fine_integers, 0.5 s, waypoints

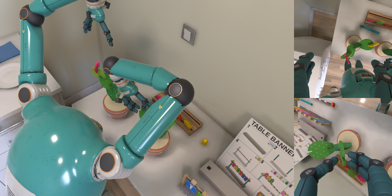R 338 -115 281, 14 -49 -86, -23 83 -51, 21, tips 0 -19 145, 12 19 147, -12 18 146. L 419 198 460, 0 0 -100, 0 -100 0, 126, tips 0 75 145, 12 -74 147, -12 -74 147. Base. Camera -172 -526 1137, 51 38 -77, 63 -77 4
33844,-11458,28089,-4067,29287,-7989,2072,0,-1930,14549,1152,1858,14699,-1151,1845,14649,41944,19845,45964,31371,19,4,12610,0,7514,14544,1151,-7403,14656,-1152,-7404,14656,0,0,0

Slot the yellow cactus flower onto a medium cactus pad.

39620,-9440,34163,1770,29160,-5981,2110,0,-1967,14572,1152,1959,14702,-1151,1944,14648,41957,19845,45958,31369,20,5,12610,0,7514,14544,1151,-7403,14656,-1152,-7404,14655,-1,1,-1
